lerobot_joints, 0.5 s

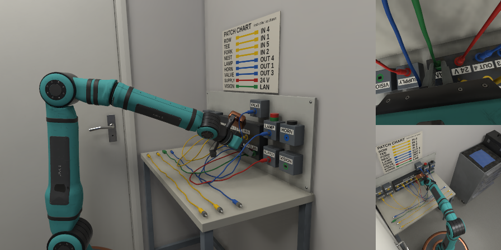R joints 23 -1 113 44 22 -53, 759 -236 93, 81 -7 -59, 9 100 0, 15. Camera 63 -1054 406, 45 88 -18, 89 -46 -3
{"j1.pos": 23.1, "j2.pos": -1.0, "j3.pos": 112.6, "j4.pos": 43.9, "j5.pos": 21.5, "j6.pos": -52.6, "grip.pos": 14}

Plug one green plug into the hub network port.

{"j1.pos": 23.0, "j2.pos": -0.6, "j3.pos": 112.2, "j4.pos": 44.3, "j5.pos": 21.2, "j6.pos": -53.0, "grip.pos": 0}
